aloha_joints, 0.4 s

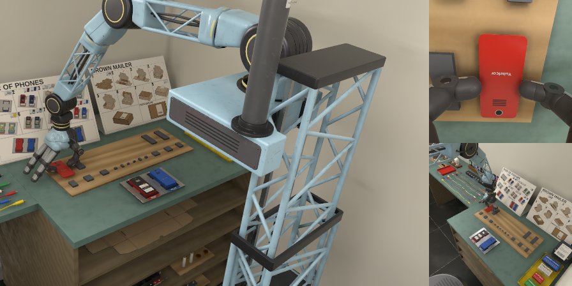R joints -8 88 8 63 -15 29 -69, 800 171 20, 0 2 -100, 0 100 2, 41, tips 0 -34 158, 30 124 158, 0 31 160, -30 123 158. Torso joints 848. Camera -554 894 1022, 57 -67 -49, -70 -70 13
[-0.139, 1.543, 0.140, 1.108, -0.253, 0.499, -1.209, 0.27, 0.000, -0.034, 0.158, 0.030, 0.124, 0.158, 0.000, 0.031, 0.160, -0.030, 0.123, 0.158, 0.848]

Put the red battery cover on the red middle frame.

[-0.140, 1.538, 0.140, 1.113, -0.253, 0.499, -1.208, 0.25, 0.000, -0.032, 0.158, 0.030, 0.119, 0.162, 0.000, 0.029, 0.160, -0.030, 0.119, 0.162, 0.848]
